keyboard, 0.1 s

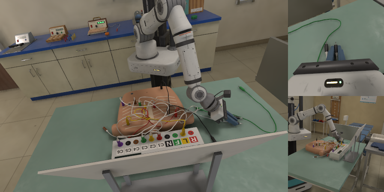R 328 578 483, 73 64 -23, -30 1 -95, 11. Base. Camera 1374, -9 62 78, 99 14 0

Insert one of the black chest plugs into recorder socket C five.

> a1 r12 w1 x11
